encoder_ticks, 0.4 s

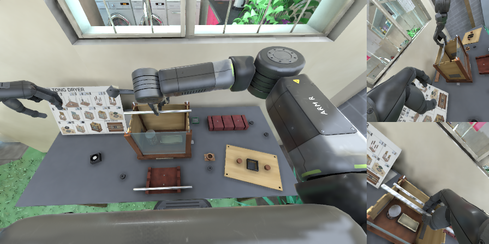R joints 93 4 -94 100 58 -90 97, 422 95 304, -5 0 -100, 100 1 -5, 7, tips 15 36 124, 24 58 126, 6 58 126, -10 42 58, -22 41 52. L joints 93 94 -88 94 131 -68 -61, 379 450 372, 12 -17 -98, -56 80 -20, 40, tips 15 -19 124, 24 -74 126, 6 -74 125, -10 -40 66, -22 -39 60. Torso joints 373. Base. Head -2 54. Camera 66 1 715, 59 -2 -81, -3 -100 0
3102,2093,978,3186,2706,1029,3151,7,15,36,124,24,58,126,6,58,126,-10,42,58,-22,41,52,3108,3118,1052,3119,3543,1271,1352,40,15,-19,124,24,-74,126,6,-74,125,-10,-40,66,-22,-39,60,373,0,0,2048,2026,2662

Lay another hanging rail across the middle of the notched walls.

3070,2090,940,3178,2639,1054,3169,0,16,44,122,23,54,124,6,55,124,-10,42,58,-21,41,53,3108,3118,1052,3119,3543,1271,1352,40,15,-20,124,24,-74,126,6,-74,125,-10,-40,66,-21,-39,60,373,0,0,2048,2025,2661
